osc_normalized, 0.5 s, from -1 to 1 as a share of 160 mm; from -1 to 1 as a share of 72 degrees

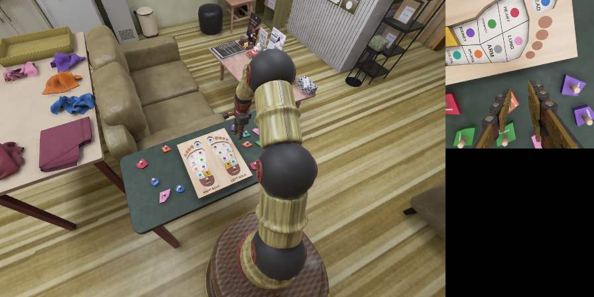R 593 -272 88, 0 1 -100, 97 -26 0, 28. Base. Camera 41 152 967, 49 -28 -83, -50 -87 0

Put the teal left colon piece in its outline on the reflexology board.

[0.156, -0.406, -0.085, 0.000, 0.000, 0.033, 0.58, 0.000, 0.000, 0.000]
